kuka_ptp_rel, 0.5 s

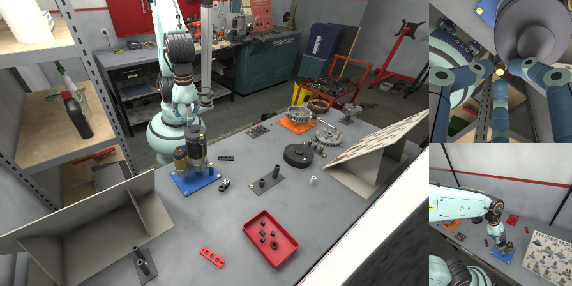R joints 14 -20 134 1 60 62, 243 -57 259, 0 0 -100, 24 -97 0, 18, tips 0 -17 146, 15 9 147, -15 8 146. Torso joints 308. Base. Camera 802 -302 658, -64 41 -65, 55 84 -1

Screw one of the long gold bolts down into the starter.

PTP_REL {A1 -0.03, A2 -0.33, A3 0.18, A4 0.10, A5 -0.17, A6 -62.67}
